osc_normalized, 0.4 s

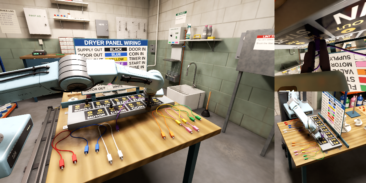R 792 35 49, 18 62 -76, -96 29 1, 11. Base. Camera 445 -574 358, 40 85 -35, 91 -42 1

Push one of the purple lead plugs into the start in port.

[-0.003, -0.003, 0.000, 0.000, 0.000, 0.000, 0.29, 0.000, 0.000, 0.000]
